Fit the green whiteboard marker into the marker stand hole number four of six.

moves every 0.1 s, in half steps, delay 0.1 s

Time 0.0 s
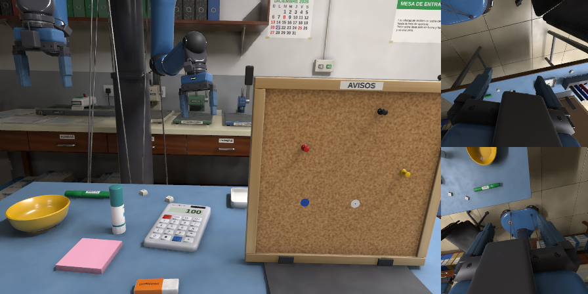C515 R391511428500600500400500502094e360478497 L484535476508598480592485464094e439493555

hold
B502501501
B506503502
B511506504
B516508506
B521511508
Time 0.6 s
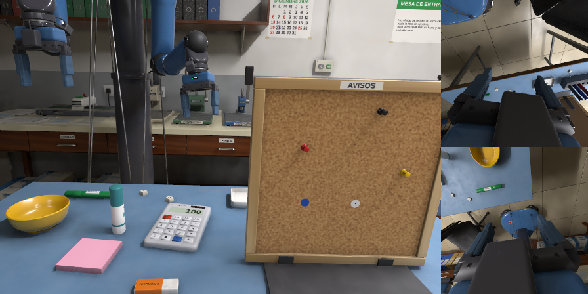C515 R395511424500600500400500501094e363478493 L487535474509598480592485465094e441493552

B526514509
B530516511
B533517512
B535518513
B535519513
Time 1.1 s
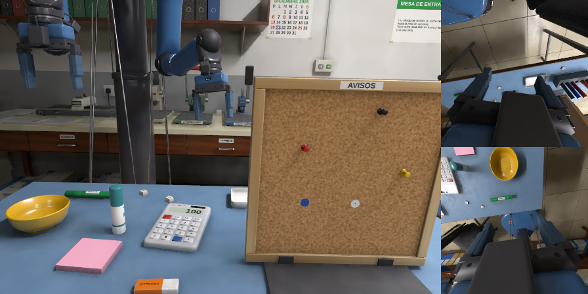C515 R408511409500600500400500498094e372478479 L498535462509598480594485468094e448493540

B536519514
B536519513
B535518513
B532517512
B529516511
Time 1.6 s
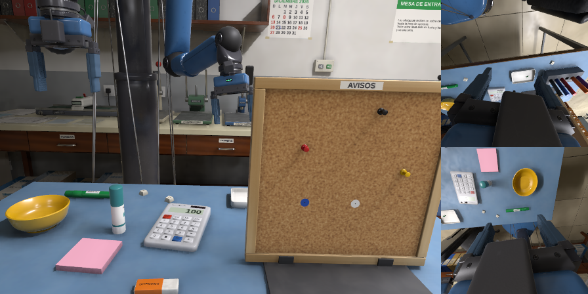C515 R426511390500600500400500492094e386478458 L513535447510598481595485473094e459493523

B526514510
B521511508
B516508506
B511506504
B506503502
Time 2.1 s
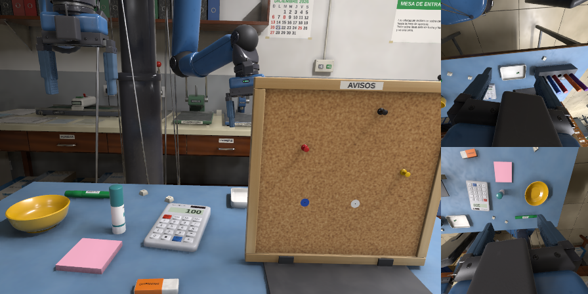C515 R437511379500600500401500489094e397478445 L523535439510598482596485476094e467493512

hold
hold
hold
hold
hold
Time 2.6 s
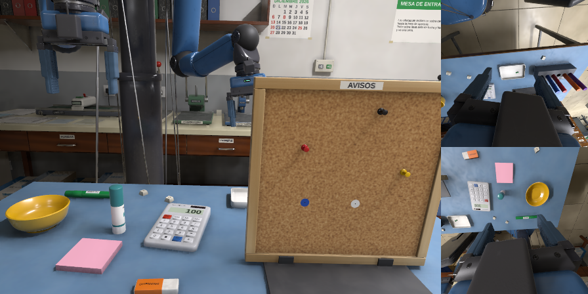C515 R438511379500600500401500489094e398478443 L523535439511598481596485476094e468493511

R500502500500500500494 L499500497500500500494
R497510507500498500500 L490494498501504498500
R491518516498494499489 L483488499502510494489
R486526522496484498500 L478484499505518489500
R485530524495476496494 L478484499509526484494
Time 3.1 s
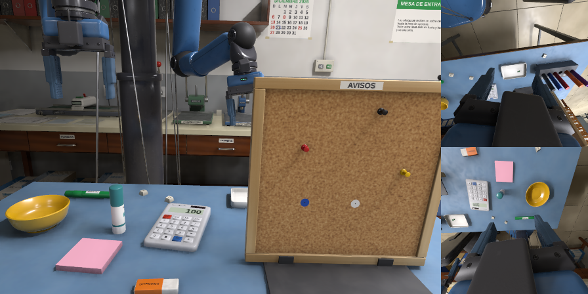C515 R436515381501600499401500483083e396481447 L520533438514597482593481469083e468492513

R487534525493468495500 L481486498511534481500
R486536527493462495495 L484486497511538479495
R486538527492458494500 L485488496512538477500
R486540529491458496494 L485488496512538477494
R485542530491458496500 L484486497510540476500
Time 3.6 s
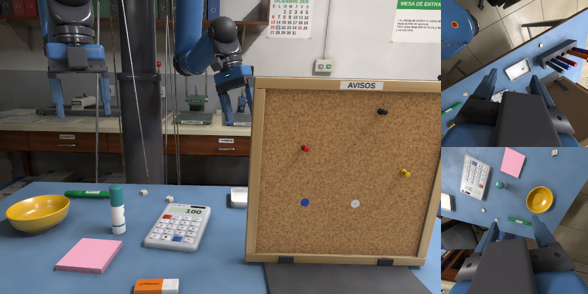C515 R433524388506600493412503453066e390486456 L516530438527595486574470440066e469492517

R485544530492458494495 L484486497510540476495
R484544532492458494500 L482486497512540477500
R486544533492458494494 L483484495512540477494
R486546533492458494500 L483484495512540477500
R486548533492458494495 L483486495512538477495
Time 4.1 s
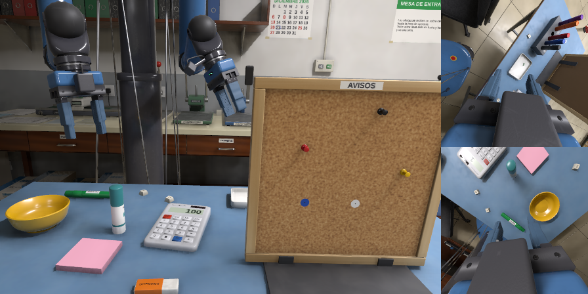C515 R429536397515598490438501422055e381492470 L511526437542589483538465414055e473490523

R487548531492458494500 L481486494512538477500
R487548531492458494494 L481484494512540477494
R487548529491458496500 L481484494512540477500
R490548528491460496495 L482484492512538477495
R492544523493462495500 L482486492511536479500
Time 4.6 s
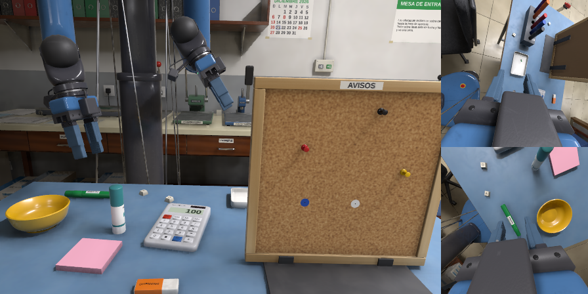C515 R425551406525596490477496403039e373494483 L505521435554580474492474404039e481489528

R494542519493466495497 L483488493508534482497
R497540516495474496500 L485490494506526485500
R500538515496482498500 L489492495507520488500
R503530508 L493494497507516490500
R503522503 L493494497503514493500
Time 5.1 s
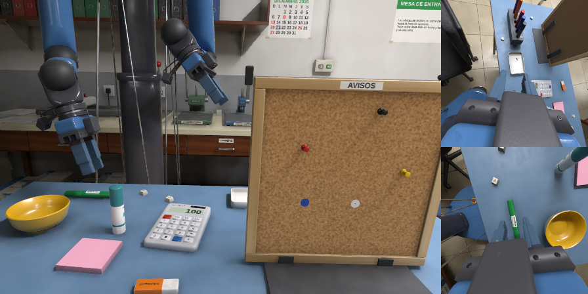C515 R424561410529595492498492400036e372494485 L502519433558574466467483407036e484488530

R502512501500500500500 L496496498502508496500
hold
L499500502
hold
L500500500
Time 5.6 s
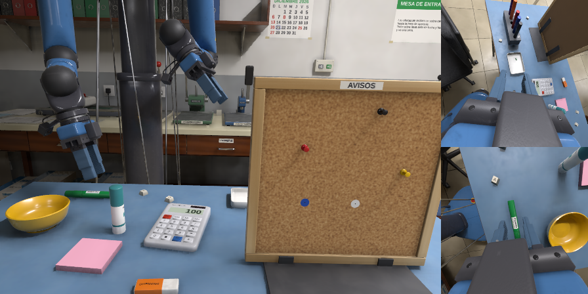C515 R425563410529595492499492400036e372494485 L501518433558573464462485409036e486488531

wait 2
R503514499
R505530498
R507538499
R507542499
R507538499
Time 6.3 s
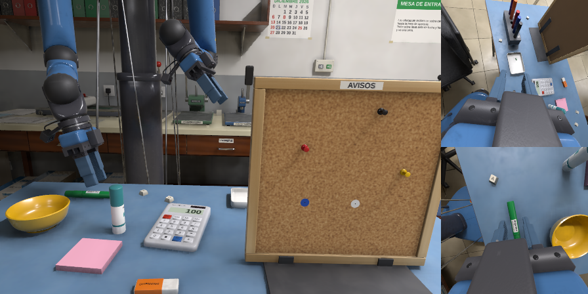C515 R426569410529595492498492400036e373494483 L501518433558573464462485409036e486488531

R507530499
R504522500
R500514500
R500506500
R500502500500498500464
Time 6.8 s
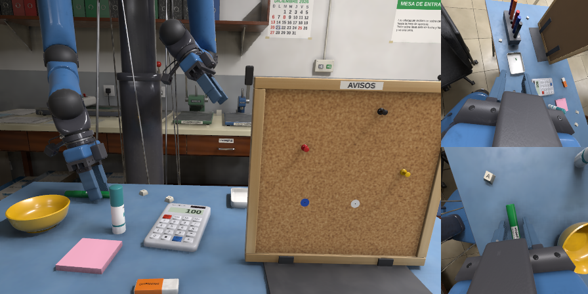C515 R427577409529595492499492400036e374494481 L501518433558573464462485409036e486488531

hold
hold
hold
hold
hold
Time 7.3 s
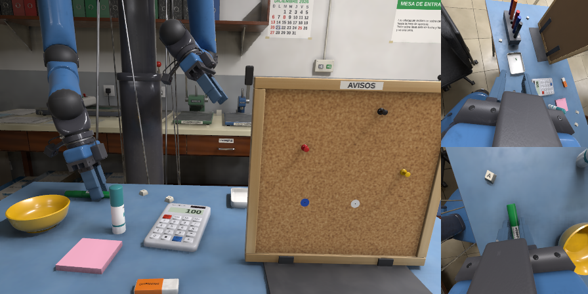C515 R427577410529595493499493400018e374494480 L501518433558573464462485409036e486488531

hold
hold
R502486496 L493496497501502498500
R506468496498502499500 L485492494502506494500
R517450496502504501500 L483490493503514493500
R528438495508508501500 L483490493505518489500
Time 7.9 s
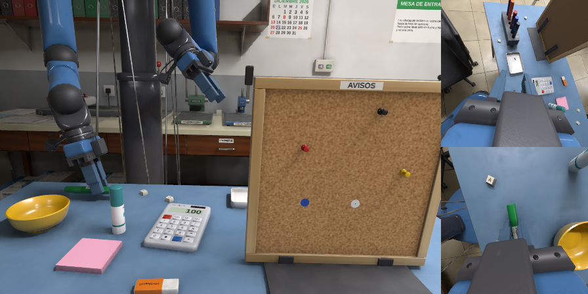C515 R428572409529595492498492400016e374494481 L499517432558572463459487410036e487488530

R537434494516520503500 L483488493508524486500
R544438493524530504500 L482488492509528484500
R550446491529536504500 L481488489510530482500
R552448490531538505500 L477488488510530482500
R551452492531536505500 L475486487508532482500
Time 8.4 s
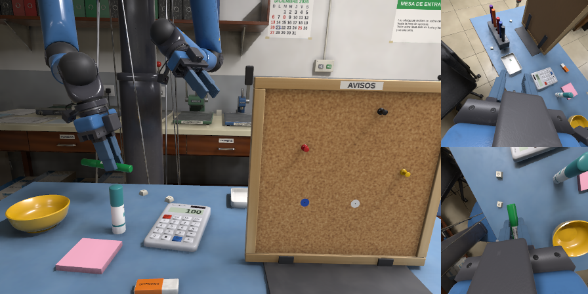C515 R440556407526597504473511404016e380492473 L494514430558567454437501422036e491488529

R554452491531536505500 L475486487508532482500
R557452490531538505500 L474486489511532481500
R557454490531538505500 L474484489511532481500
R557458490531536505500 L475486487508532482500
R558458488531536505500 L473488486508532482500
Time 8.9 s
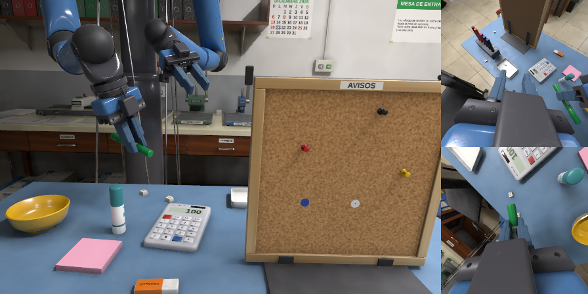C515 R455543404526594522442534426016e392487458 L487510426554561442418520446036e495487528

R558460488529538504500 L473488486511532481500
R556462487529538504500 L475488487510532482500
R555462489531538505500 L475488487510530482500
R555462489528536506500 L477490488510530482500
R553466488526536505500 L480490487507528483500
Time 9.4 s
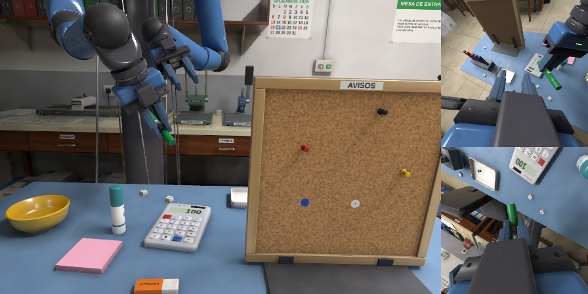C515 R470532401533586538420547463016e403476444 L480507423546558433412539474036e497487527

R551466487525532502500 L480492487506526485500
R549468488519524502500 L480494485505518489500
R546470489512514503500 L486498483502510494500
R534478491504506500500 L492502483
R523484492501502498500 L497504486
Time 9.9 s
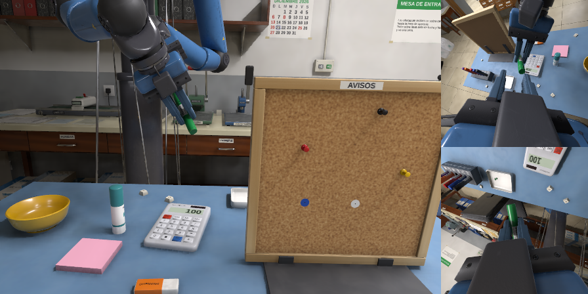C515 R484524398539580545413548490016e411465434 L475505418539557428413549492036e497488526

R512492497 L499504491
hold
hold
hold
hold
L507508490
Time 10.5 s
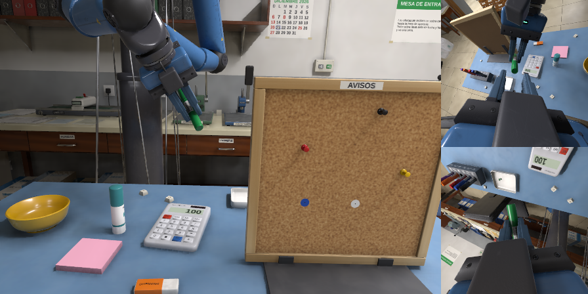C515 R486523397540580545413549491016e414462433 L475506417539557428413549491036e495489525

L512516477
L518524469
L520530463
L520530463
L517524470
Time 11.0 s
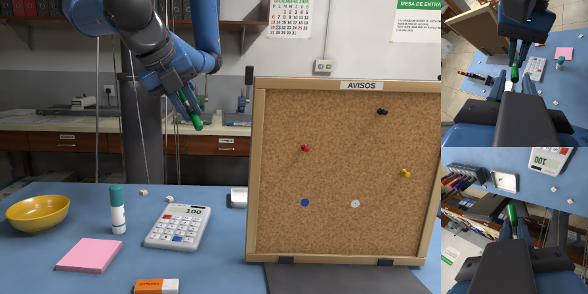C515 R486523397540580545413549491016e414462433 L479512409539557428413549491036e490490524

L511516479
L506508487
L503504497
hold
hold
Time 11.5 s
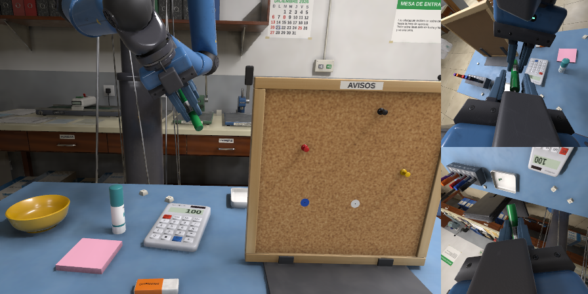C515 R486523397540580545413549491016e414462433 L482515405539557428413549491036e487491522

L498500499500500500464
R500498500
hold
hold
hold
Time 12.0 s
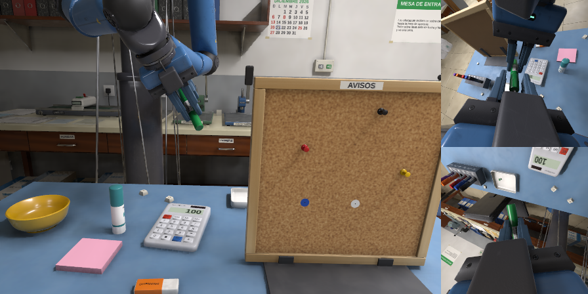C515 R486522397540580545413549491016e414462433 L481516405539557428413549491028e487491521

hold
hold
hold
R500500500500500500530
hold
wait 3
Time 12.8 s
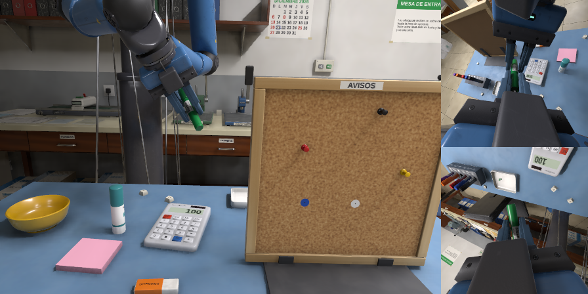C515 R486522397540580545413549491029e414462433 L482516405539557428413549491017e487491521

hold
hold
hold
R497494497
R491484490
R484476476495502502500
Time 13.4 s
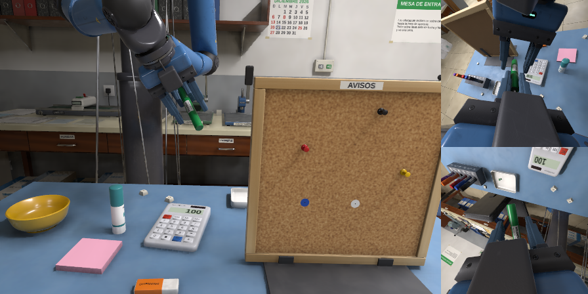C515 R486522397540580545413549491046e414462433 L482516405539557428413549491017e487491521

R480474461489504504500
R480480456480508507500 L508498501500502500500
R485490459466512509500 L522500505503504499500
R488498462458514512500 L536500507505506498500
R490496463456514511500 L544498508507510499500
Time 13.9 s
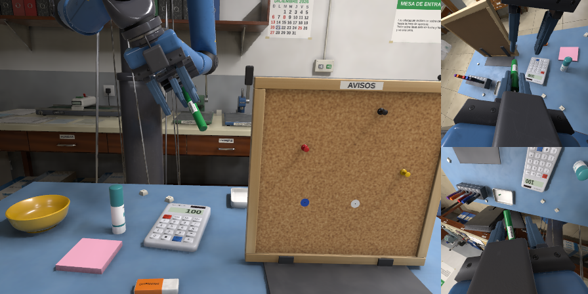C515 R481517386538589525410541488046e411465434 L485516405538558428413550494017e486490523

R488496462458514512500 L549496508512514498500
R489500460460514511500 L548494505515518496500
R489502460466512509500 L547494503515520496500
R490502463473510508500 L547494503517522496500
R491502466480506507500 L551494502518524495500
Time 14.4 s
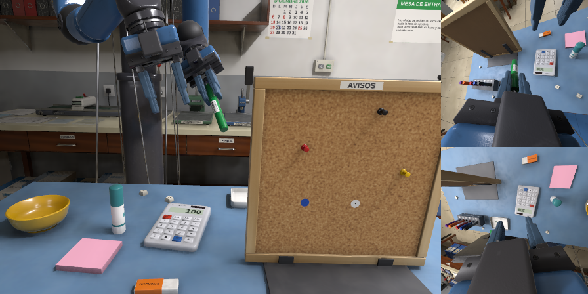C515 R478517375529595487405527487046e409472443 L498515407528566430415551514017e477490527

R493502471488504503500 L554494501518526493500
R495502481 L563494501522528494500
L572494500525532493500
L577494498527534492500
L581494498527536492500
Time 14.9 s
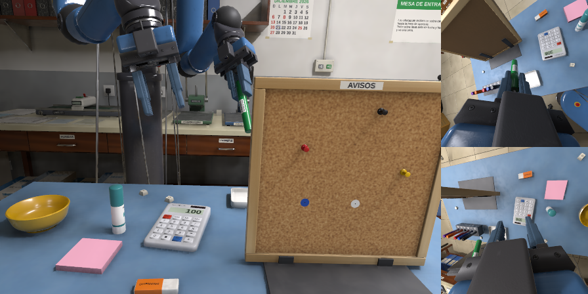C515 R476517370526594479404524488046e409472443 L515513407514578439426549546017e471493512

L583496499529536493500
L584496497529536493500
L582498496529536493500
L583498494529536493500
L583500494527536492500
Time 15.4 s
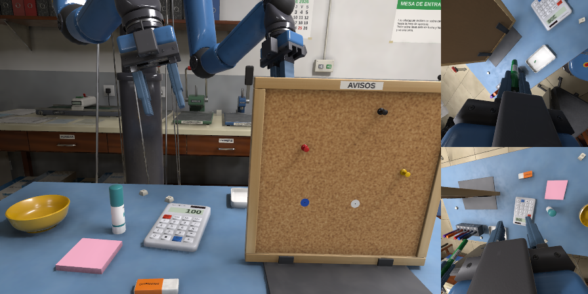C515 R477517370526594479404524488046e409472443 L538512406501591459451536580017e488493487

L581502494527536492500
L579504493527536492500
L578504490530536491500
L576506491527536492500
L570508493525534493500
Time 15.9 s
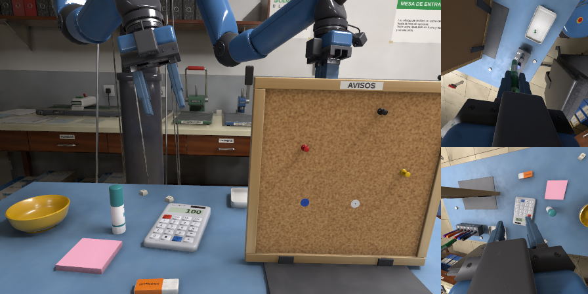C515 R477517370526594479404524488046e409472443 L560514404498599486485514598017e507483468

L565510495520528493500
L561512500514518493500
L549512503506508496500
L534510506
L520506504501500498500
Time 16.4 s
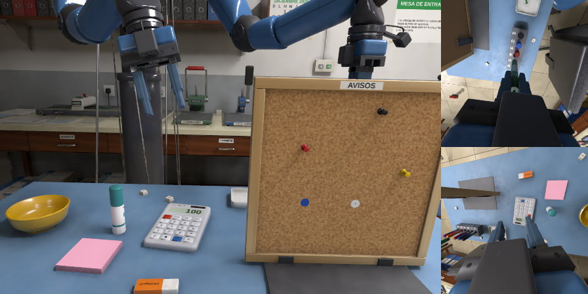C515 R477517370526594479404524488046e409472443 L576517403500600500503500600017e519473458

hold
L500500500
hold
hold
hold
hold
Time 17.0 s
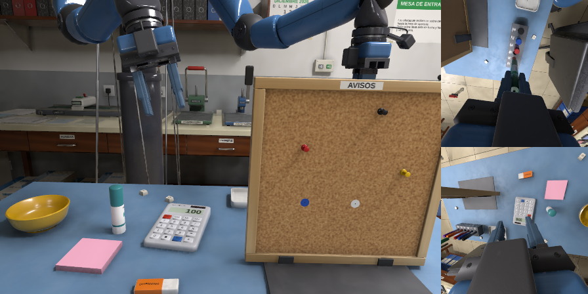C515 R477517370526594479404524488046e409472443 L578518404500600500503500600017e521472458

hold
L498514499
L497532501500502500500
L497552503
L499564502
L500566500
L500562500
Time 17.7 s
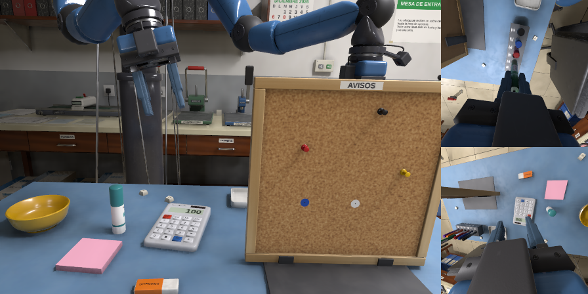C515 R477517370526594479404524488046e409472443 L577528404500600501504499600017e520473459

L500554500
L500542500
L500528500
L499520502
L499514502
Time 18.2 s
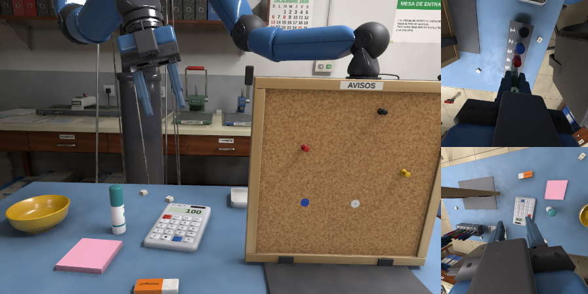C515 R477517370526594479404524488046e409472443 L578542404500600500504500600017e520473458

L500510500
L500508500
L500508500
hold
hold
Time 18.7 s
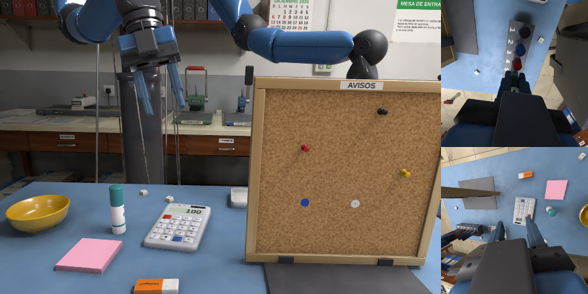C515 R477517370526594479404524488046e409472443 L578545404500600501504499600017e520472458

hold
hold
L500510500
L500520500
L500526500
L500528500
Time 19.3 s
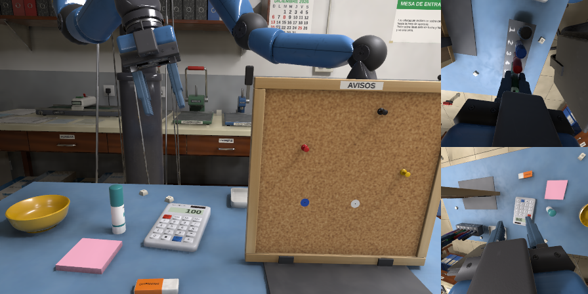C515 R477517370526594479404524488046e409472443 L578548404500600501504499600017e521472458

L500522500
L500516500
L500512500
L500508500
hold
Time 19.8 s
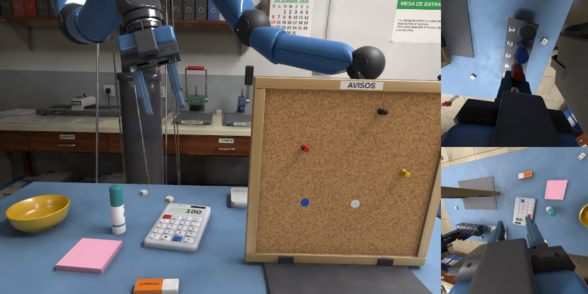C515 R476517370526594479404524488046e409472443 L578553404500600501504499600017e522470456

R501500498499500502500
hold
hold
L501502498
hold
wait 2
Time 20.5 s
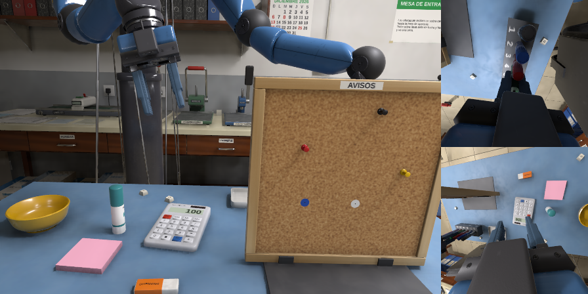C515 R476517370526594478404523488046e409472443 L578553404500600501504499600017e523470456

L500500500
hold
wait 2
R500500500 L500500500500500500523
hold
hold
